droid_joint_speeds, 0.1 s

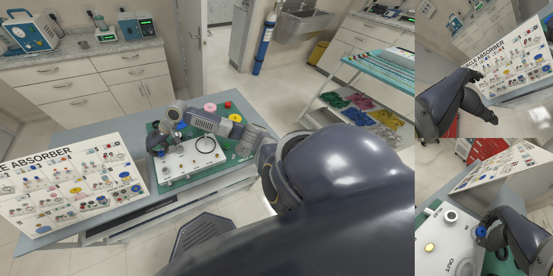R joints 30 53 -71 86 71 -71 -35, 478 -14 79, 0 0 -100, 21 98 0, 23, tips 15 27 124, 24 65 125, 6 65 125, -10 42 56, -22 42 51. L joints -91 -67 146 124 83 -114 16, 319 371 309, 0 0 -100, -100 0 0, 96, tips 15 12 123, 21 -106 124, 4 -106 125, -13 -107 122, -28 -104 102. Torso joints 558. Base. Head -30 54. Camera 96 -36 630, 51 -30 -81, -50 -86 0

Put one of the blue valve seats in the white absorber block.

[-0.01, 0.05, 0.04, 0.05, 0.02, -0.05, 0.06, 0.71, 0.000, -0.019, 0.001, 0.001, 0.014, 0.001, 0.000, 0.014, 0.001, 0.000, 0.000, 0.000, 0.000, 0.000, 0.000, 0.00, 0.00, 0.00, 0.00, 0.00, 0.00, 0.00, 0.00, 0.000, 0.000, 0.000, 0.000, 0.000, 0.000, 0.000, 0.000, 0.000, 0.000, 0.000, 0.000, 0.000, 0.000, 0.000, 0.001, 0.000, 0.000, 0.00, 0.00, 0.00]
